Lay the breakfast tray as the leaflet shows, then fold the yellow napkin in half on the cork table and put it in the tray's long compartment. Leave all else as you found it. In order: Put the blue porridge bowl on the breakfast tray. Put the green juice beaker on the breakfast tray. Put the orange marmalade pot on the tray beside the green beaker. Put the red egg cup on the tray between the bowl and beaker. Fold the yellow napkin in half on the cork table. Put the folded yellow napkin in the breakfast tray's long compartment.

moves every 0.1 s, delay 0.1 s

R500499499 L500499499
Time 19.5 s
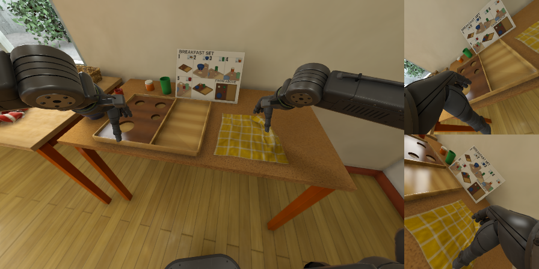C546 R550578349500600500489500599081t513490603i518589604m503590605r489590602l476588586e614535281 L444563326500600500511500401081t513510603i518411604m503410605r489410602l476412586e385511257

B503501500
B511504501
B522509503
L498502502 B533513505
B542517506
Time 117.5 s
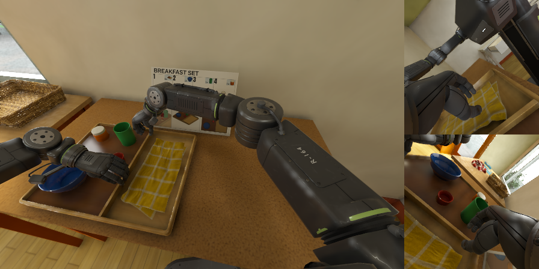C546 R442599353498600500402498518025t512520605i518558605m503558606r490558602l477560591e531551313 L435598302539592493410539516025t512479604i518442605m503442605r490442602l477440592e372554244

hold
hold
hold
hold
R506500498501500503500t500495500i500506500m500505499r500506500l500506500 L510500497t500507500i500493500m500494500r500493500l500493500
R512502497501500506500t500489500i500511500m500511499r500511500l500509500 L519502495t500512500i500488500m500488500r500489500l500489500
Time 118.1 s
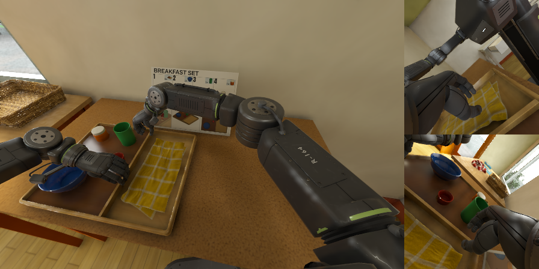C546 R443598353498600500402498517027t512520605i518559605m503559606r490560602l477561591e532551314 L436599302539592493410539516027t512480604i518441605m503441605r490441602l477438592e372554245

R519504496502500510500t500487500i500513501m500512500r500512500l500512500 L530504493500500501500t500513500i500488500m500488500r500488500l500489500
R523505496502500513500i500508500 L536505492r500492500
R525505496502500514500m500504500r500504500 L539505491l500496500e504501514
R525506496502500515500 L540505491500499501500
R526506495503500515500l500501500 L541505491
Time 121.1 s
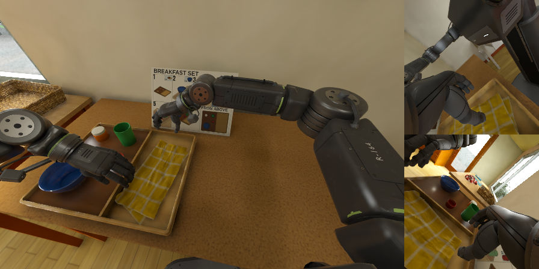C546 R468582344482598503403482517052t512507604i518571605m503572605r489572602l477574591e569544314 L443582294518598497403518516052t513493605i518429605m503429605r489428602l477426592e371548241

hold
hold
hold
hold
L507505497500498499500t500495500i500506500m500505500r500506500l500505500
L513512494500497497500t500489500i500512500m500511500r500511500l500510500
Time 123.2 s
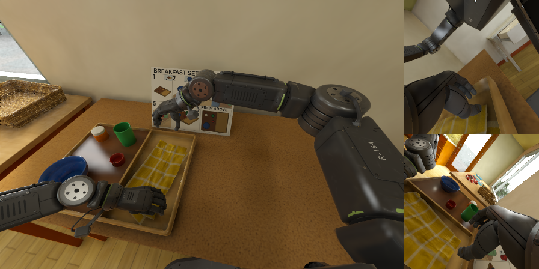C546 R468581344483598503403483517052t512507604i518571605m503572605r489572602l477574591e568544314 L465614285538593501407538496020t512477604i518444606m503445605r489444602l477442591e372558244

L496504495
L493501494
L492501493
L491500492t501504501
L492498492
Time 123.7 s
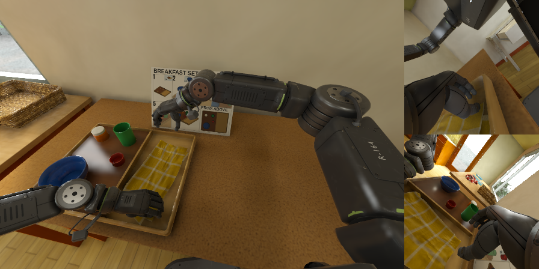C546 R468581344483598503403483517052t512507604i518571605m503572605r489572602l477574591e568544314 L462615283537593502407537497017t512474603i518444606m503445605r489444602l477442591e371557240

L494486494500501501500t501506502
R501499499 L496473498500502501500
L492460504500506504500t500502501
L486455510500509506500t500499500
L476459518501512508500t500498499
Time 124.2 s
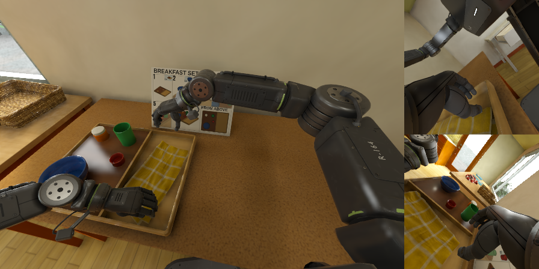C546 R468581344483598503403483517052t512507604i518571605m503572605r489572602l477574591e568544314 L459604283534594500406534501022t513479605i518444606m503445605r489444602l477442591e370554237

L468466523501512508500
L467474523500512508500
L472480519500509506500
L482487512500506504500
hold
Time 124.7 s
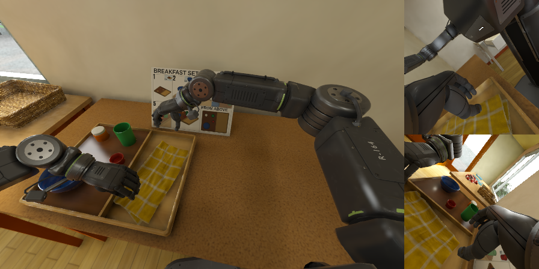C546 R468581344483598503403483517052t512507604i518571605m503572605r489572602l477574591e568544314 L446594291525597496404525515020t513477604i518444606m503445605r489444602l477442591e371551240

hold
hold
hold
L497492501500500502500t500503500i500497500m500497500r500498500l500497500
L492485503501500503500t500508500i500492500m500492500r500492500l500492500
L486476506501500505500t500513500i500487500m500487500r500489500l500488500
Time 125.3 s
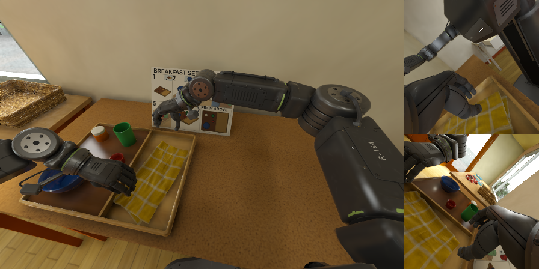C546 R468581344483598503403483517052t512507604i518571605m503572605r489572602l477574591e568544314 L444591292523597496404523516026t513480604i518441606m503441605r489441602l477439592e371550240

L483472507501500505500t500516500i500484500m500484500r500487501l500484499
L482470507501500506500t500513500i500488500m500487500r500487500l500488499
L483471507501500505500
L486474506501500505500e501491504
L489480504500500504500
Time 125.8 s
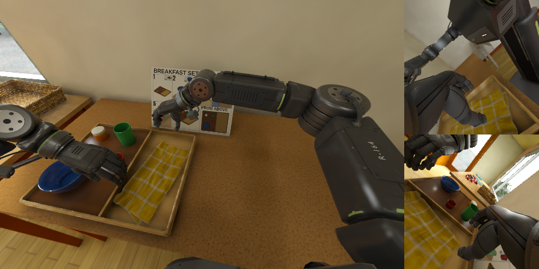C546 R468581344483598503403483517052t512507604i518571605m503572605r489572602l477574591e568544314 L437580295516599498403516516059t513497605i518425606m503424606r489424602l477423591e371548240

L494487502
L497494501
L500497500
hold
hold
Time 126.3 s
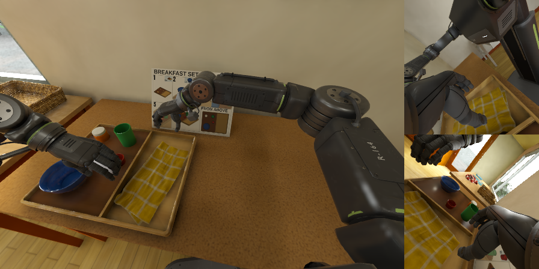C546 R468582344483598503403483517052t512507604i518571605m503572605r489572602l477574591e568544314 L435578296514599497402514516060t513497604i518425606m503424606r489424602l477423591e371547241

hold
hold
hold
hold
hold
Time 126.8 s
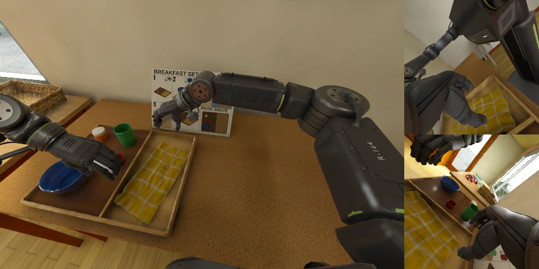C546 R468582344483598503403483517052t512507604i518571605m503572605r489572602l477574591e568544314 L435578296514599497402514516060t513497604i518425606m503424606r489424602l477423591e371547241

hold
hold
hold
hold
hold
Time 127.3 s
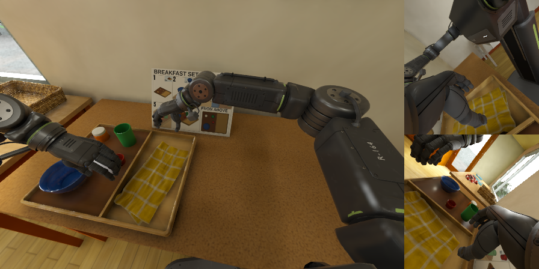C546 R468582344483598503403483517052t512507604i518571605m503572605r489572602l477574591e568544314 L435578296514599497402514516060t513497604i518425606m503424606r489424602l477423591e371547241

done
